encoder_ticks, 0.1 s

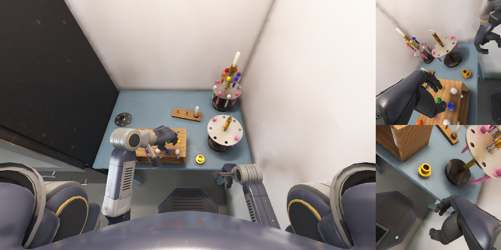R joints -4 -34 1 116 0 -70 4, 212 -190 64, -42 1 -91, 91 0 -42, 41, tips 15 19 124, 24 75 126, 7 74 125, -10 40 66, -22 39 60. L joints 0 -9 -8 124 23 -85 -37, 340 85 208, 1 -1 -100, -66 75 -2, 30, tips 15 -24 124, 23 -69 125, 6 -69 125, -10 -40 66, -22 -39 59. Torso joints 700. Base. Head 0 59. Camera 98 0 786, 52 0 -86, 0 -100 0
2001,1661,2061,3364,2050,1257,2088,41,15,19,124,24,75,126,7,74,125,-10,40,66,-22,39,60,2052,1942,1962,3463,2310,1076,1624,30,15,-24,124,23,-69,125,6,-69,125,-10,-40,66,-22,-39,59,700,0,0,2048,2048,2718

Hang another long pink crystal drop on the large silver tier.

2001,1662,2061,3364,2050,1256,2088,41,15,18,124,24,75,126,7,74,125,-10,40,65,-21,39,59,2108,1977,2043,3372,2385,1066,1483,30,15,-24,124,23,-69,125,6,-69,125,-10,-41,65,-21,-39,59,700,0,0,2048,2048,2718
